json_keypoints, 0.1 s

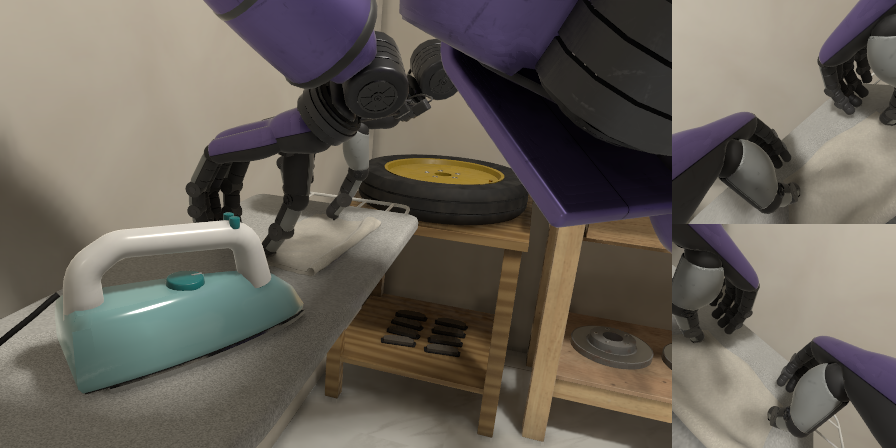R 815 228 914, 13 15 -98, 62 76 20, 48, tips 26 45 217, 36 119 219, 7 119 219, -22 120 213, -48 124 191. L 671 405 914, 16 12 -98, -79 -58 -20, 49, tips 26 -44 218, 37 -119 219, 7 -119 219, -22 -120 213, -48 -123 192. Camera -170 672 1215, 85 -42 -30, -43 -90 5
{"right": {"points": [799.7, 209.6, 1031.5, 794.3, 201.8, 907.1, 836.5, 253.6, 920.7], "thumb": [26.5, 44.6, 217.5], "index": [36.3, 118.5, 219.4], "middle": [6.9, 119.5, 219.0], "ring": [-22.0, 119.9, 213.0], "little": [-48.2, 123.8, 191.3]}, "left": {"points": [651.3, 390.7, 1032.0, 643.6, 385.2, 907.6, 697.6, 425.1, 921.4], "thumb": [26.1, -44.3, 217.6], "index": [36.7, -119.0, 218.9], "middle": [7.1, -119.1, 219.0], "ring": [-22.1, -119.9, 212.8], "little": [-48.0, -123.2, 191.5]}}

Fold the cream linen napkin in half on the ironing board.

{"right": {"points": [803.8, 213.6, 1031.4, 798.9, 206.7, 907.0, 840.9, 257.7, 920.9], "thumb": [26.4, 45.4, 217.5], "little": [-48.2, 123.6, 191.3]}, "left": {"points": [658.8, 398.7, 1032.1, 651.6, 393.3, 907.7, 705.4, 433.1, 921.6], "thumb": [26.4, -45.1, 217.8], "middle": [7.1, -119.5, 219.0], "little": [-47.9, -123.1, 191.5]}}
